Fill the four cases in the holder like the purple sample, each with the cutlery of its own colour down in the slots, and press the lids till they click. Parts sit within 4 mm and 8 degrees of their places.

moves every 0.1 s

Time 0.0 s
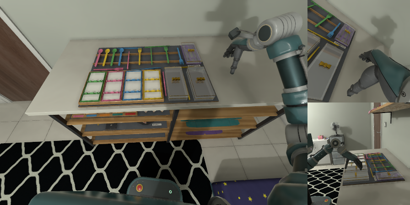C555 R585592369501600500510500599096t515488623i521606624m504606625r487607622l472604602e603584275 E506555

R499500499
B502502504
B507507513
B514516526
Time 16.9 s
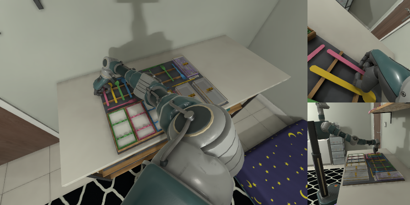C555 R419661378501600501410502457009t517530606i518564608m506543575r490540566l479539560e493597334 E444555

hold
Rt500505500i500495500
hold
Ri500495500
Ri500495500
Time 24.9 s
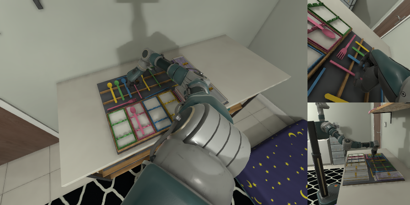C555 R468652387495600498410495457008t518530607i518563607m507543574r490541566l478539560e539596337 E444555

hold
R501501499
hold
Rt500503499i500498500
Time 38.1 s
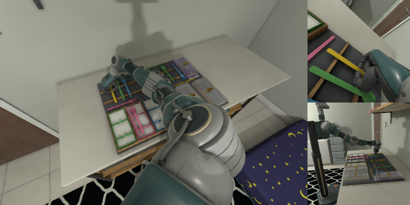C555 R430660384501600501410502457001t518534606i519557608m506544570r490540562l479540556e501597336 E444555

R501488499t500504498m500500497r500500497l500500498
R501483499m500500497r500501498l500500498
R501479499
R501485498t500503499i501496498m500501498r500501499l500501499
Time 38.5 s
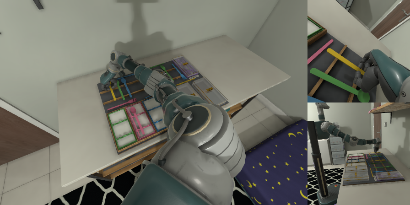C555 R430654384501600501410502457001t518534606i518557608m506544566r490541559l479540553e504596337 E444555

hold
Rr499501499l500501499
R500500499
R501499498
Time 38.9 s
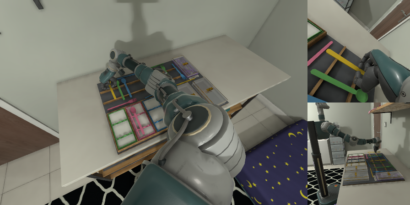C555 R430652384501600501410502457001t517534606i519557608m506545565r490542558l478541552e505596338 E444555

R508496496
R517494494
R530492491501500500500
R539493488
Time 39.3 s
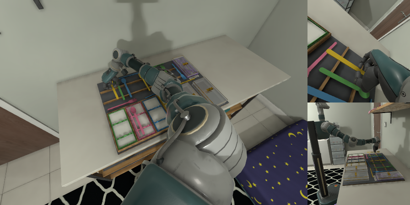C555 R436650382501600502410502457001t517534606i519557608m506545565r490542558l478541552e514598338 E444555

R549494485501501500500
R554495483501501501500e566493497
R557496482501501501500
R557497482501501500500
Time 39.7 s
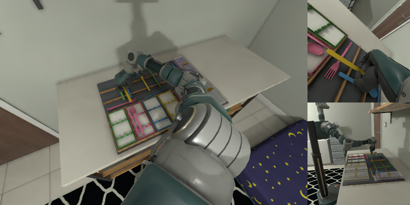C555 R454647377501600504410502457001t517534606i519557608m506545565r490542558l478541552e540596336 E444555

R555498483
R553498484501501500500e555464492
R548499485e548461492
R543500486e538473488
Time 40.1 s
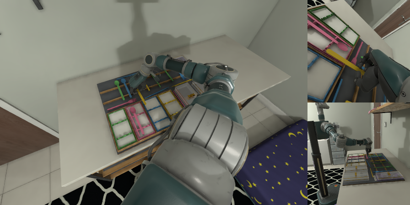C555 R477646370500600506409503458001t517534606i519557608m506545565r490542558l478541552e562583333 E444555

R539502486500501500500e531496479
R544503485e533508469
R551503484501501500500
R555504483
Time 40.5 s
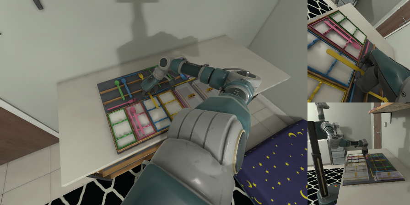C555 R494646364499600507409502459001t517534606i519557608m506545565r490542558l478541552e576584321 E444555

R557505482502501499500
R552508483
R546510485501501499500
R533513490
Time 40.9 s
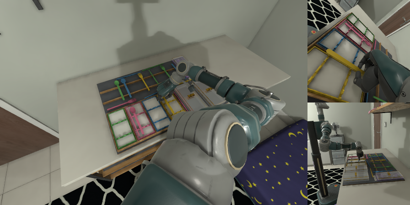C555 R515649358499600509408503460001t517534606i519557608m506545565r490542558l478541552e586589304 E444555

R521515493
R509512496
R503506498
hold
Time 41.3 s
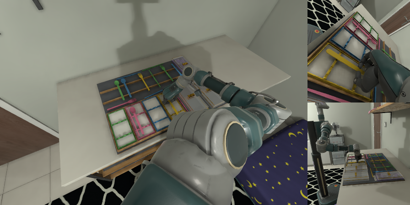C555 R521653357500600509408503461001t517534606i519557608m506545565r490542558l478541552e588590300 E444555

hold
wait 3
R498501500501500500500
hold
hold
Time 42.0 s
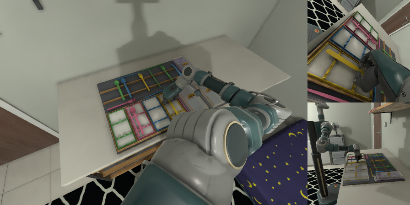C555 R521653357500600509408504461001t517534606i519557608m506545565r490542558l478541552e588590300 E444555

hold
R499505498e501498501
R498508497501501501500e501499500
R498509498e500501499
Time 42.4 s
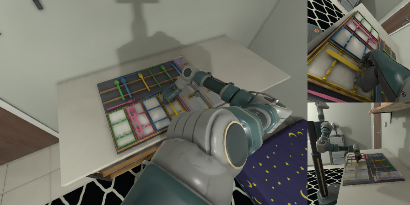C555 R520654356500600510408503461001t517534606i519557608m506545565r490542558l478541552e588590300 E444555

R499507499
R500506500
R500506499
R499504499
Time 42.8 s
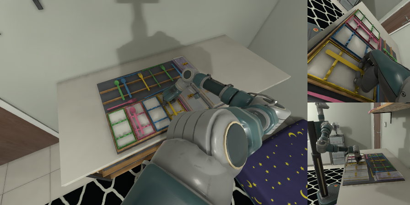C555 R520657356499599510408503461001t517534606i519557608m506545565r490542558l478541552e587591299 E444555

hold
hold
hold
Rt500502499i500498499
Rt499500500i500499500
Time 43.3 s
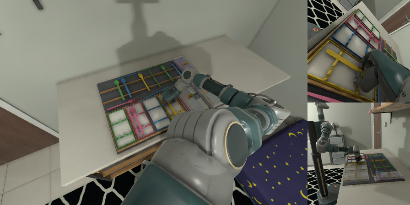C555 R520657356499599510408503461001t517534606i519557608m506545565r490542558l478541552e587591299 E444555

Rt500499500i500501500
Rt500498500i500502500
Rt501497500i500502499
Rt501497500i500503500
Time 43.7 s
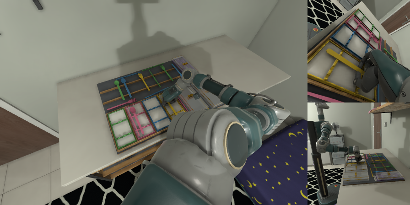C555 R520657356499599510408503461005t517532606i519559608m506545565r490542558l478541552e587591299 E444555

Rt500498500i500503500
Rt500501500i500503500m500499502r500500502l500500502
R499497499t500501500
R498489500m500500503
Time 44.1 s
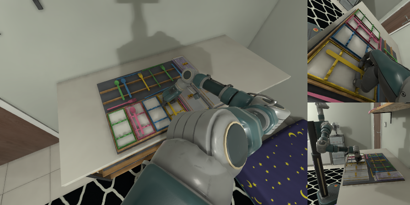C555 R520657356499599510408503461007t518531606i519562608m506544566r490542559l478541554e587591299 E444555

R490483503i499500500m500500505r500500502l500500502
R478480508499500499500m500500506l501498503
R465483514r500500502l501498503
R455487519498499500500r500500502l501499503e479489542
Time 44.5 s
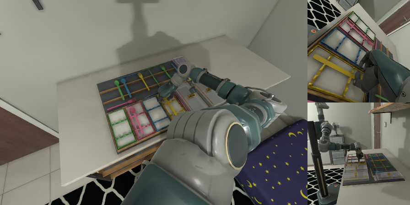C555 R513649360500600509408504461007t518531606i518563608m506544572r490542561l478540557e585589306 E444555

R449492520498498500500m500500502r500500502l501499502e473486547
R446495521r500500502l500500502e468484548
R449498519499499500500r500500502
R456499516l500500501
